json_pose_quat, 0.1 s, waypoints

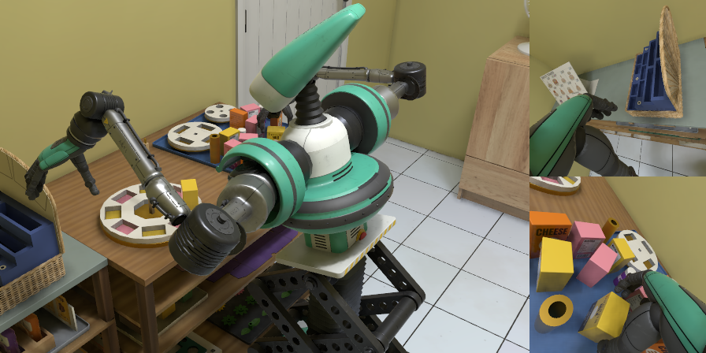R 466 -401 848, -1 0 -100, 83 55 -1, 75, tips 15 2 124, 24 92 125, 7 92 125, -10 40 66, -22 39 60. L 359 490 1087, -1 0 -100, -81 -59 1, 96, tips 15 12 123, 21 -106 124, 4 -106 125, -13 -107 122, -28 -104 102. Base. Camera -585 1079 1753, 51 -69 -52, -80 -60 2
{"right": {"position": [0.466, -0.401, 0.848], "rotation": [0.002, -0.472, -0.882, 0.002], "gripper": 0.075, "thumb": [0.015, 0.002, 0.124], "index": [0.024, 0.092, 0.125], "middle": [0.007, 0.092, 0.125], "ring": [-0.010, 0.040, 0.066], "little": [-0.022, 0.039, 0.060]}, "left": {"position": [0.359, 0.490, 1.087], "rotation": [0.002, 0.891, -0.455, -0.005], "gripper": 0.096, "thumb": [0.015, 0.012, 0.123], "index": [0.021, -0.106, 0.124], "middle": [0.004, -0.106, 0.125], "ring": [-0.013, -0.107, 0.122], "little": [-0.028, -0.104, 0.102]}, "base": [0.000, 0.000, 0.000]}

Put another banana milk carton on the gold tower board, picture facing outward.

{"right": {"position": [0.466, -0.401, 0.839], "rotation": [0.001, -0.471, -0.882, 0.001], "thumb": [0.015, 0.003, 0.124], "index": [0.024, 0.091, 0.125], "middle": [0.006, 0.092, 0.125], "ring": [-0.010, 0.040, 0.065], "little": [-0.021, 0.039, 0.060]}, "left": {"position": [0.359, 0.490, 1.088], "rotation": [-0.001, 0.890, -0.456, -0.004]}, "base": [0.000, 0.000, 0.001]}
